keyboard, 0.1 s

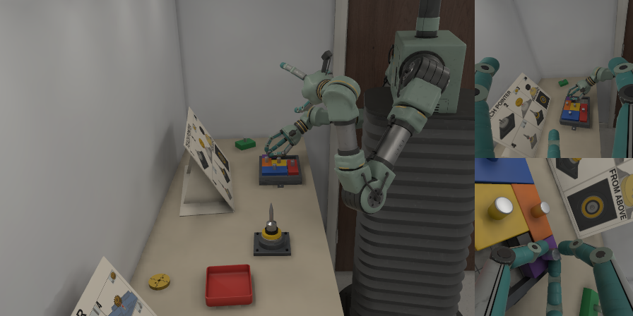R 99 732 1705, -81 55 -21, -48 -42 77, 17, tips 0 -17 146, 13 8 145, -15 10 146. L 181 342 1305, -27 10 96, 92 -27 29, 142, tips 0 82 147, 71 -41 147, -71 -41 147. Base. Camera 799, -2 40 91, 100 5 0

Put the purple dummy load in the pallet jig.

R> r1 z13 thumb 0 -7 0 index 5 2 0 middle -4 2 0
